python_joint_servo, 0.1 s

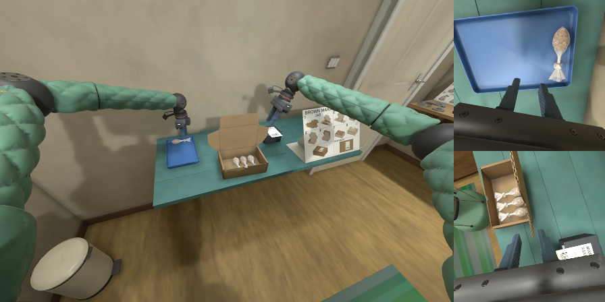R joints 86 40 -80 83 108 -86 -64, 885 -162 232, -13 39 -91, 95 30 -1, 31. L joints 104 41 -120 83 103 -71 130, 902 326 102, -1 0 -100, 100 6 -1, 34. Torso joints 625. Base. Head 4 39. Camera 150 14 616, 77 6 -64, 8 -100 0
right.servo_j([1.503, 0.691, -1.399, 1.446, 1.882, -1.500, -1.118])
right.gripper.move(0.031)
left.servo_j([1.807, 0.720, -2.096, 1.447, 1.799, -1.233, 2.277])
left.gripper.move(0.034)
torso.move(0.625)
base.move(0.000, 0.000, 0.000)
head.move(0.076, 0.678)

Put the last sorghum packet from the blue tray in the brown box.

left.servo_j([1.777, 0.686, -2.079, 1.330, 1.818, -1.240, 2.347])
left.gripper.move(0.035)
